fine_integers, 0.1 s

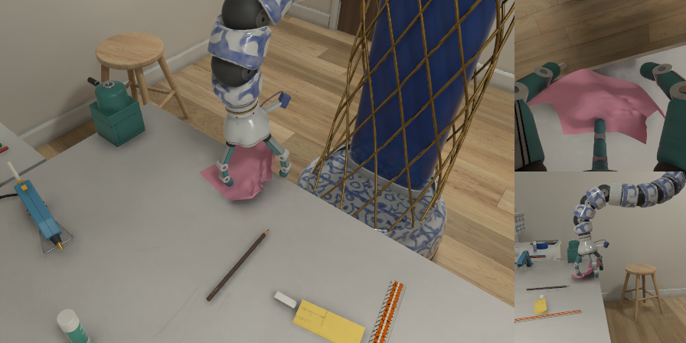R 638 -37 25, -16 5 -99, 70 71 -8, 108, tips 0 -62 147, 54 31 146, -54 30 147. Camera 1129 370 618, -56 -46 -69, -64 77 1
63828,-3683,2513,-11407,-27469,183,10848,0,-6243,14659,5394,3109,14632,-5403,3048,14669

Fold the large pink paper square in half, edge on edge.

64002,-3717,2446,-12977,-26218,228,10938,0,-6282,14657,5343,3106,14624,-5535,2908,14667
